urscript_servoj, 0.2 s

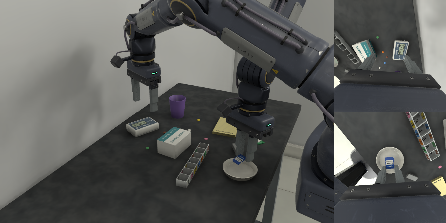R joints -41 58 7 108 -38 32 6, 312 99 54, 1 4 -100, 97 -25 0, 23. L joints -1 62 16 56 -37 70 -80, 631 131 123, 1 0 -100, 97 -25 1, 84. Torso joints 534. Camera 1 771 527, 58 -69 -44, -77 -64 -2
servoj([-0.7120, 1.0210, 0.1273, 1.8895, -0.6718, 0.5519, 0.1028]) # right
rq_move(201) # right
servoj([-0.0142, 1.0888, 0.2867, 0.9826, -0.6443, 1.2184, -1.3950]) # left
rq_move(61) # left
set_torso([0.534])

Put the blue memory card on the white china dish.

servoj([-0.7143, 1.0244, 0.1243, 1.8930, -0.6748, 0.5434, 0.1062]) # right
rq_move(255) # right
